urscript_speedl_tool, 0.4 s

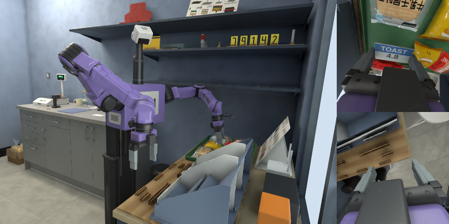R -83 328 752, 0 100 0, -62 0 -79, 94. L 340 380 1239, 22 97 -9, 38 0 93, 89. Base. Camera 1359, 1 17 98, 100 -3 0

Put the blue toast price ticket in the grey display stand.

speedl(in_tool([0.000, 0.000, 0.000, 0.00, 0.00, 0.00]), a=5) # right
rq_move(0) # right
speedl(in_tool([-0.002, 0.000, -0.007, 0.00, 0.01, 0.02]), a=5) # left
rq_move(38) # left
set_base([0.000, 0.000, 0.000])
